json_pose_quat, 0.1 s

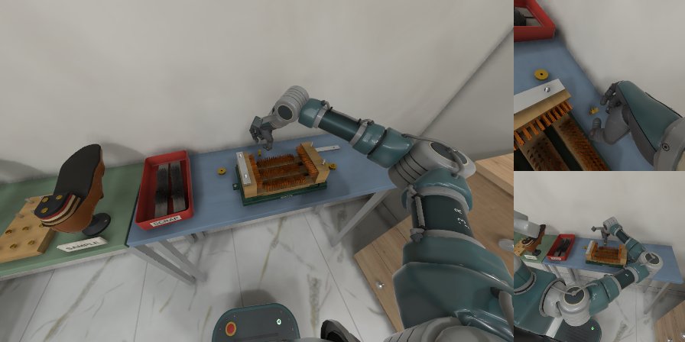R 624 -80 885, -2 0 -100, 85 52 -1, 17, tips 17 24 106, 17 69 107, 6 44 74, -10 41 66, -21 39 60. Base. Camera 132 -12 1299, 66 -7 -75, -11 -99 0
{"arm": {"position": [0.624, -0.080, 0.885], "rotation": [0.008, -0.488, -0.873, 0.002], "gripper": 0.017, "thumb": [0.017, 0.024, 0.106], "index": [0.017, 0.069, 0.107], "middle": [0.006, 0.044, 0.074], "ring": [-0.010, 0.041, 0.066], "little": [-0.021, 0.039, 0.060]}, "base": [0.000, 0.000, 0.000]}

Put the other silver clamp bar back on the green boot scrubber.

{"arm": {"position": [0.655, -0.099, 0.851], "rotation": [0.001, -0.625, -0.781, -0.003], "gripper": 0.018, "ring": [-0.010, 0.041, 0.065]}}
